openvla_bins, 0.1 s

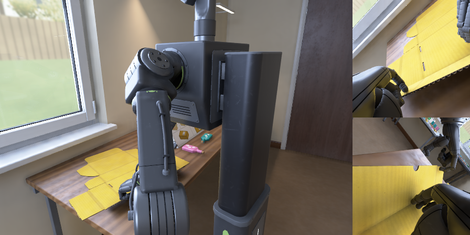R -105 273 941, -6 95 30, -34 27 -90, 80, tips 13 -7 104, 17 86 105, 3 86 105, -11 86 102, -23 84 88. L -164 307 752, -5 95 32, 89 19 -41, 32, tips 12 -9 91, 13 -69 91, 5 -37 62, -8 -33 56, -18 -33 50. Base. Camera 552, -1 -96 -29

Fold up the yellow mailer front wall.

131 128 127 128 124 127 254 128 128 128 128 128 128 128 128 128 128 128 128 128 128 128 133 128 126 128 124 127 100 128 128 128 128 128 128 128 128 128 128 128 128 128 128 128 128 128 128
